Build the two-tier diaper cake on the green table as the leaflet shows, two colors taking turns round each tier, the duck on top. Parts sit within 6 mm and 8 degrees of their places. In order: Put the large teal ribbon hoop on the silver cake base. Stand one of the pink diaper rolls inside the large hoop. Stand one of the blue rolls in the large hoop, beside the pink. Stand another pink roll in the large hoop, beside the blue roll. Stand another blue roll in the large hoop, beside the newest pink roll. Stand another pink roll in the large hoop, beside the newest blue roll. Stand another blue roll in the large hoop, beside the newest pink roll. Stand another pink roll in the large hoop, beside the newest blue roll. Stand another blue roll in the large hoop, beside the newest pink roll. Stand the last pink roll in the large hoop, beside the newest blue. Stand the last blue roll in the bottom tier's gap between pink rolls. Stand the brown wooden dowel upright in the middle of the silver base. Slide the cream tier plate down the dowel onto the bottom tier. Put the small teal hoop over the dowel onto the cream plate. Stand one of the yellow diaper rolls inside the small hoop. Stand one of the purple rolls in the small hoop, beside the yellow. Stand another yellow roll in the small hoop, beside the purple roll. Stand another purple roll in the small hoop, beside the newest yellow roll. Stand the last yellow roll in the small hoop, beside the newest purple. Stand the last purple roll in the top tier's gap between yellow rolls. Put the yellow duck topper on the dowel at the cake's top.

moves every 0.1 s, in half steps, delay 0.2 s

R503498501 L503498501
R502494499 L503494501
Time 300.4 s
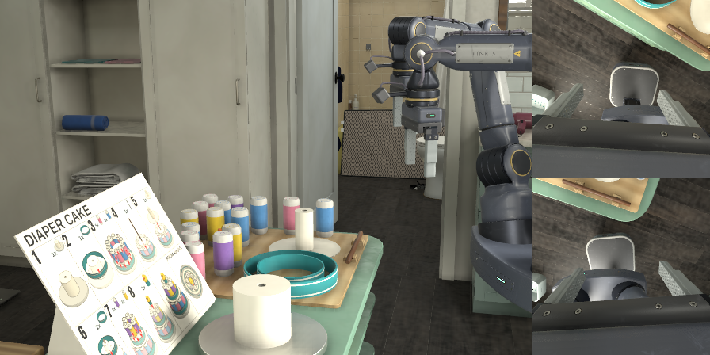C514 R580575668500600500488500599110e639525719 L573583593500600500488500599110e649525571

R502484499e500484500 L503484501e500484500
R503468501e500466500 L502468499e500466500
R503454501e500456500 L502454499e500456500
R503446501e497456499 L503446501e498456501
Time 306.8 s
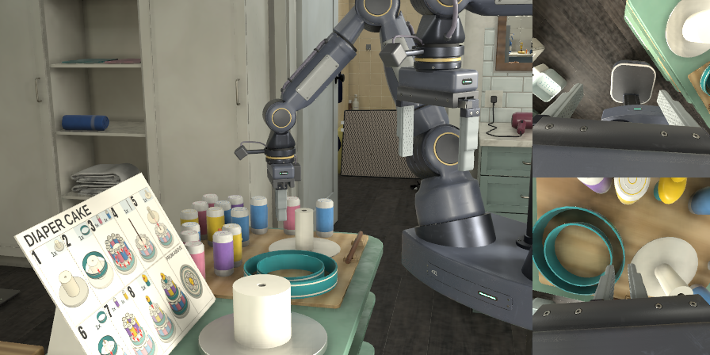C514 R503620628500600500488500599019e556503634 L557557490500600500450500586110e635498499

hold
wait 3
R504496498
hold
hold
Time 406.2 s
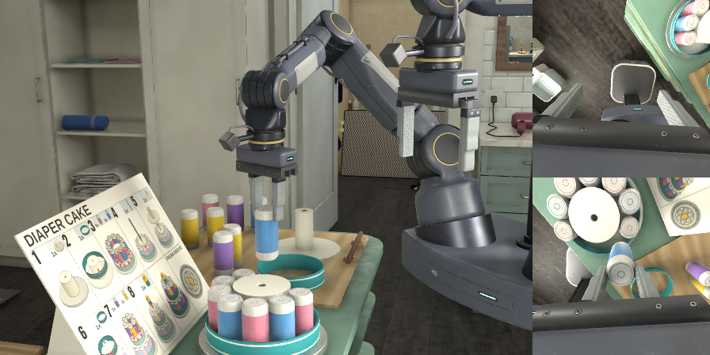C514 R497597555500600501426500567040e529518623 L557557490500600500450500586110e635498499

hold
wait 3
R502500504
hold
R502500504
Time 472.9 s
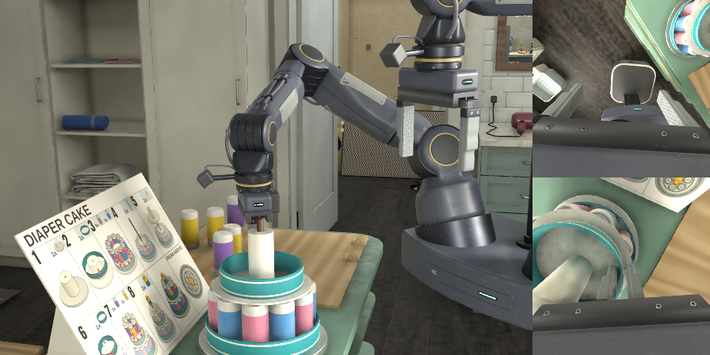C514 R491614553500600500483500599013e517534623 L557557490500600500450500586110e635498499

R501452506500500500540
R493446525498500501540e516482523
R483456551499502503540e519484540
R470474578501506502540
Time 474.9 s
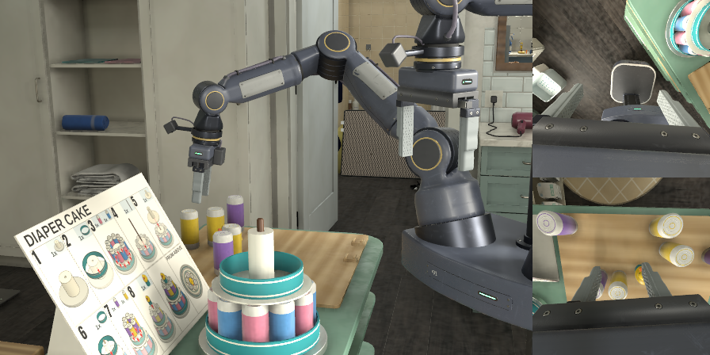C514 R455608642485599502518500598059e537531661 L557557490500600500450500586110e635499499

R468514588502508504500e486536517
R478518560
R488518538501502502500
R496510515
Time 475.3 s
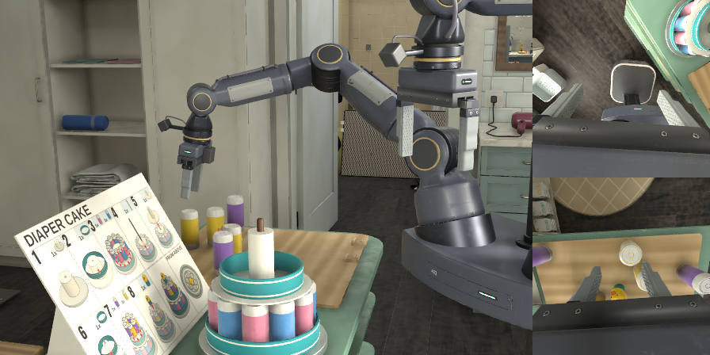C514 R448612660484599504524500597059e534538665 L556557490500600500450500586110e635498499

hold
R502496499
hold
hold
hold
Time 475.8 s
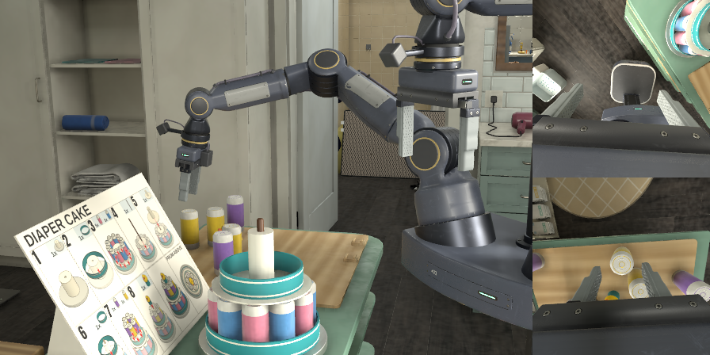C514 R447613662483599504524500597059e534539665 L557557490500600500450500586110e635498499

hold
R504496498
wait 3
R504514498
R504532498
R504546498
R502550499
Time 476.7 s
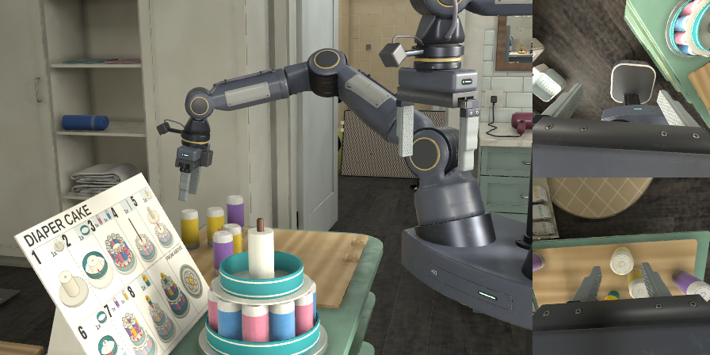C514 R447615662483598504524500597059e533540666 L557557490500600500450500586110e635498499

R503544501
R502530499
R504514498
hold
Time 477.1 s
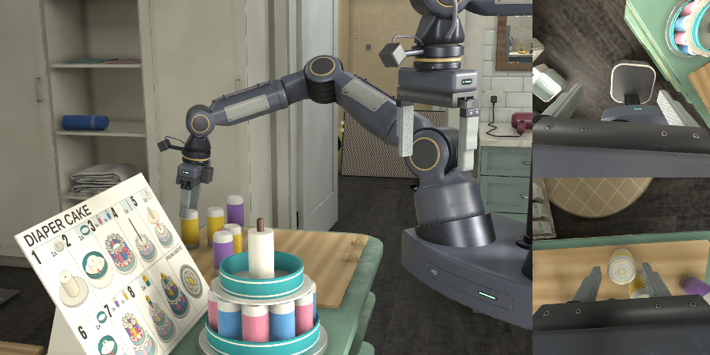C514 R447625662483599504524500597059e532544666 L556557490500600500450500586110e635498499

hold
R503496501500500500475
hold
R504498498
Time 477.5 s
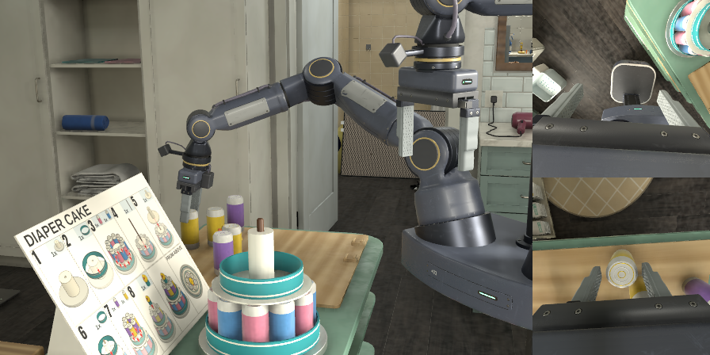C514 R447627662483599504524500597059e531544666 L557557490500600500450500586110e635498499

hold
hold
hold
hold
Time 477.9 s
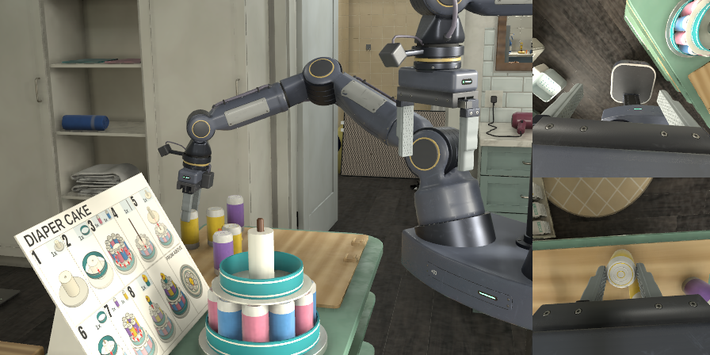C514 R447627662483599504524500597041e532544666 L557557490500600500450500586110e635498499

hold
R502476499501500502492
R502452499e508486499
R502424499
R504406500
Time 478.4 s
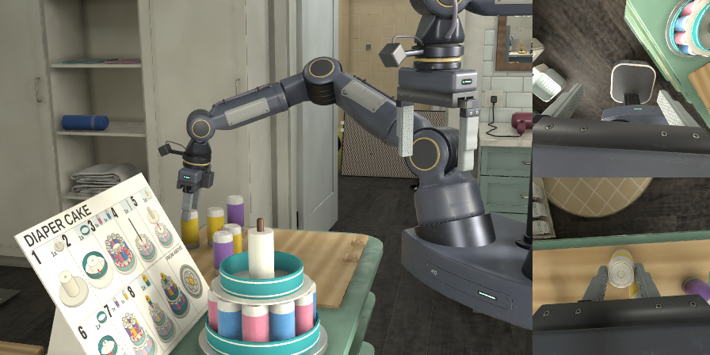C514 R447624662483598504524500597040e533542666 L556557490500600500450500586110e635499499

R504396498
R506404493
R517420473
R530438448e523460488
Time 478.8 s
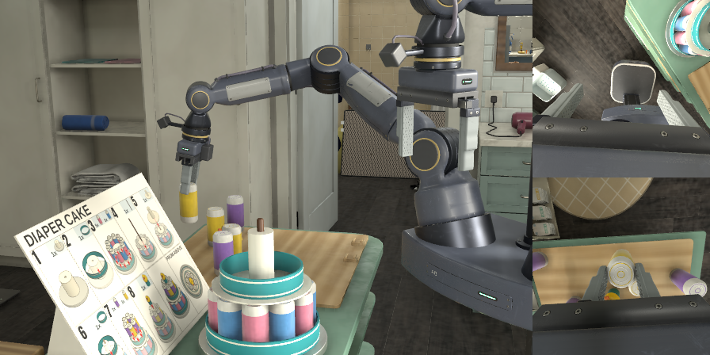C514 R448604662483598504524500597040e536534663 L557557490500600500450500586110e635499499

R544450425e531456487
R552462413
R555470405
R555474405
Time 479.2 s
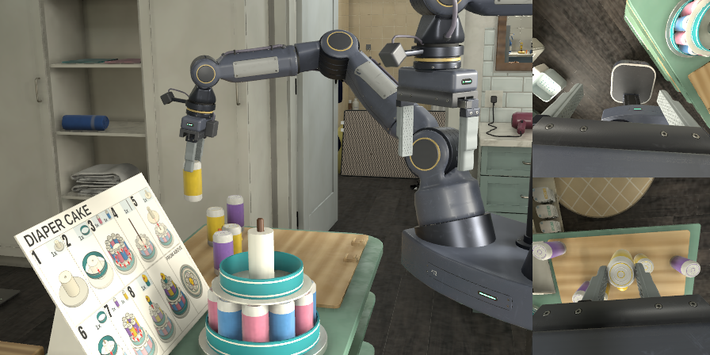C514 R454592650482598505524500597040e543524660 L557557490500600500450500586110e635499499

R554476407
R555476405e523468477
R557474404e519472479
R554476407499502498500
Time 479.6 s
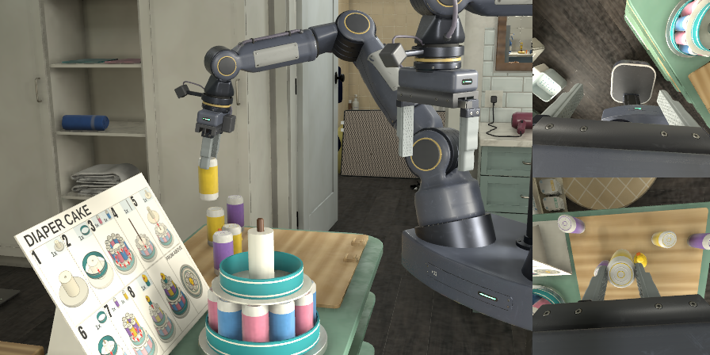C514 R466587629482598505524500597040e549515653 L557557490500600500450500586110e635499499

R555476405
R553476406
R552474404
R548476403e488498481
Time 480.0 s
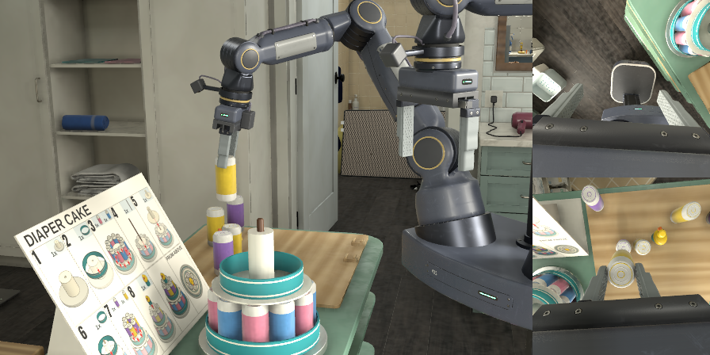C514 R476583611483598505525499597040e551511649 L557557490500600500450500586110e635498499

R547476402e477506482
R543476401e467508475
R541476398e460510467
R539476397e452514459
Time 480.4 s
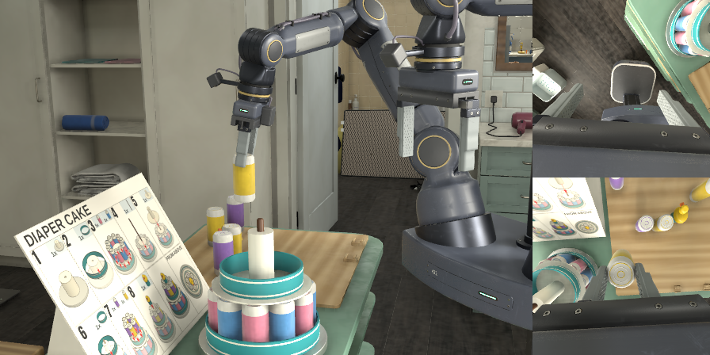C514 R487577588483598505525500597040e548510642 L557557490500600500450500586110e635499499

R532476397498500501500e448516450
R530476396e447518438
R526476393e449520426
R523476395e456522417
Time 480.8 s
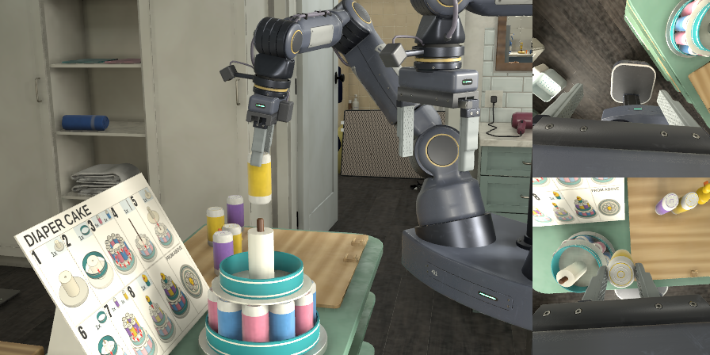C514 R494572566483598505525500597040e537513632 L557557490500600500450500586110e635498499

R521480396e462522410
R519484396
R516496404
R516512415
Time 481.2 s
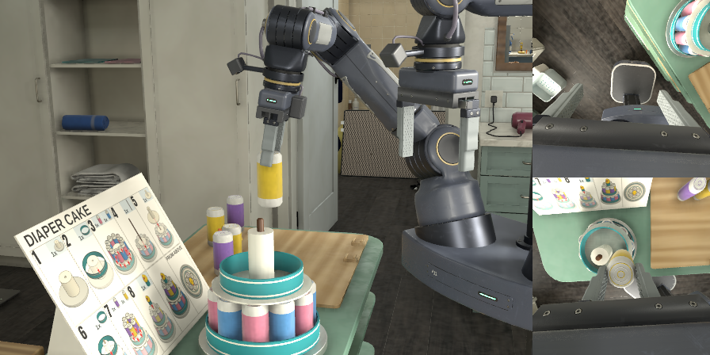C514 R499568542483598505525500597040e529518612 L557557490500600500450500586110e635498499

R511524443
R506528473
R502518495
hold
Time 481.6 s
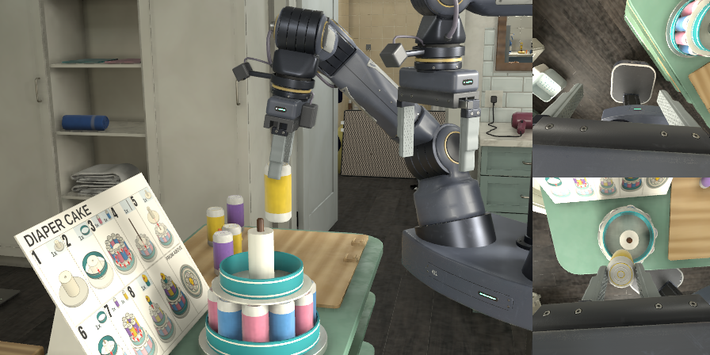C514 R501571527483598505525500597040e527521600 L557557490500600500450500586110e635498499

R501498502
hold
hold
hold
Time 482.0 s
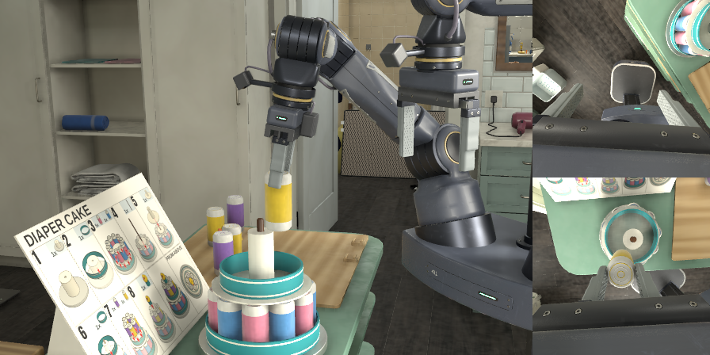C514 R501572526483598504525500597040e527522600 L557557490500600500450500586110e635498499

hold
R502500504
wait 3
R502514504500502500500e489510500
R500534504
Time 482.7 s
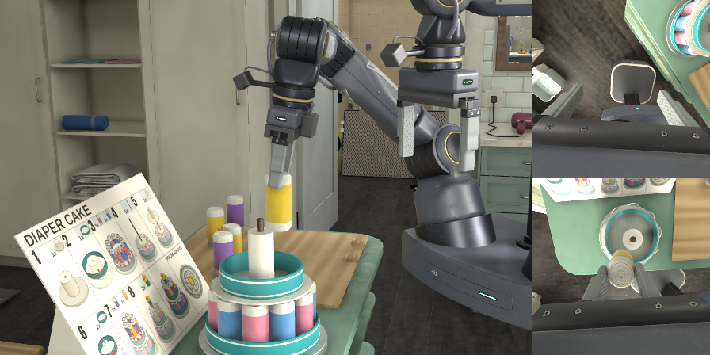C514 R501573526483598504525500597040e527522600 L557557490500600500450500586110e635498499

R499552503500502500500
R501560502500502500500
R503564501500504500500
R503562501
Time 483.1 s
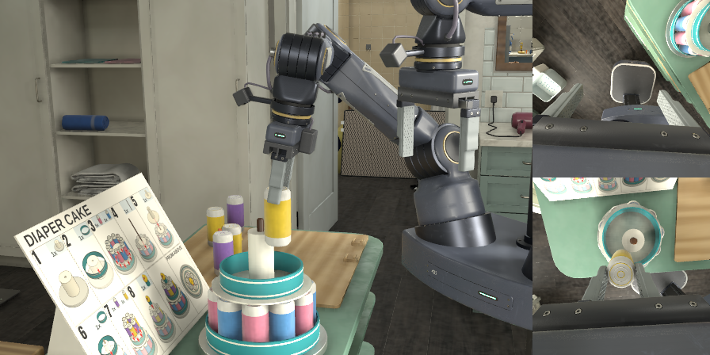C514 R501583527483598505527500596040e524524601 L557557490500600500450500586110e635498499

R503558501500502500500e484522498
R503552501500502500500e484524498
R501542502500502500500
R503530501
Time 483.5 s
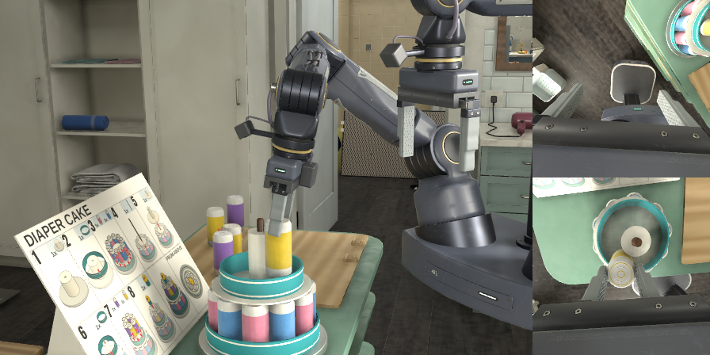C514 R501596527483598505529500596040e521529601 L557557490500600500450500586110e635499499

R501516502
hold
hold
hold
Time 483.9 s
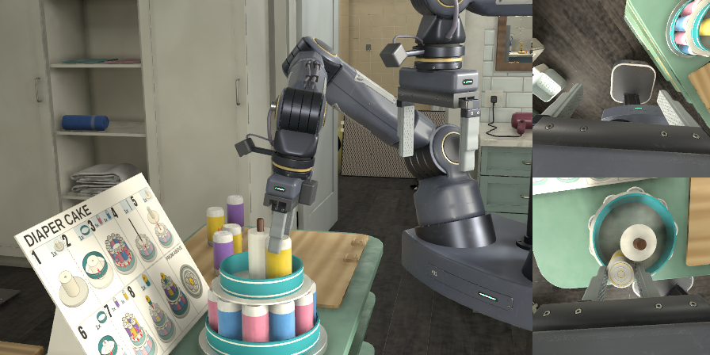C514 R501600527483598505529500596040e520530600 L557557490500600500450500586110e635499499

R503498501500502500510
R503498501500502500507
hold
hold
hold
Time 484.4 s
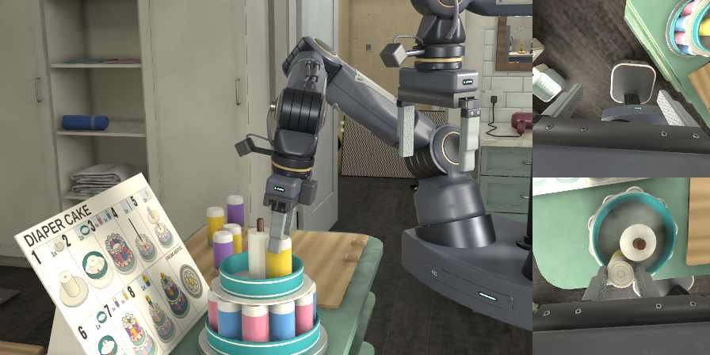C514 R501600527483598506530500595040e520530600 L557557490500600500450500586110e635499499

hold
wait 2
R501476502
R502452504498498501512
R502436510
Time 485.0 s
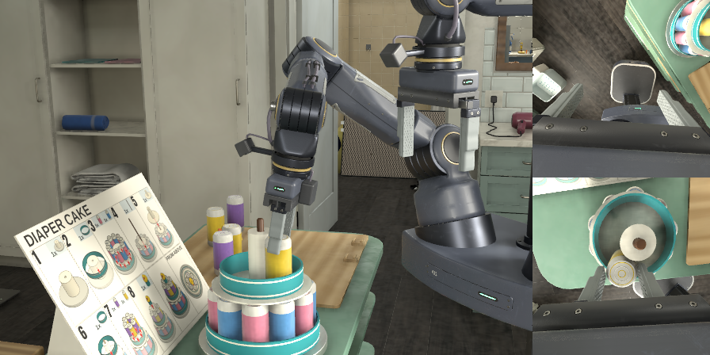C514 R501599527483598506530500595047e520529600 L557557490500600500450500586110e635499499

R499436522499496498500
R493452551501488497500e508482549
R488474579500482496500e507484577
R485496598500476496500e511486593
